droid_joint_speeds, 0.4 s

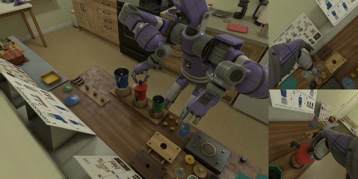R joints 144 15 -110 124 85 -98 150, 414 -42 208, 3 -1 -100, 70 -71 2, 28, tips 15 25 124, 23 67 125, 6 70 126, -10 42 58. L joints 130 84 -80 120 81 -79 36, 459 340 302, 0 0 -100, -100 0 0, 93, tips 15 7 125, 24 -101 125, 6 -101 125, -10 -40 66. Torso joints 416. Base. Camera 865 512 832, -42 -58 -70, -81 59 0

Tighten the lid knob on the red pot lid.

[-0.01, 0.82, -0.06, 0.56, -0.94, 1.00, -1.88, 0.67, 0.001, 0.002, 0.003, 0.000, 0.002, 0.002, 0.000, 0.000, 0.000, 0.000, -0.001, 0.008, -0.01, 0.01, 0.00, 0.00, 0.00, 0.01, 0.00, 0.03, 0.000, 0.000, 0.000, 0.000, 0.000, 0.000, 0.000, 0.000, 0.000, 0.000, 0.000, 0.000, 0.002, 0.000, 0.000, 0.000]
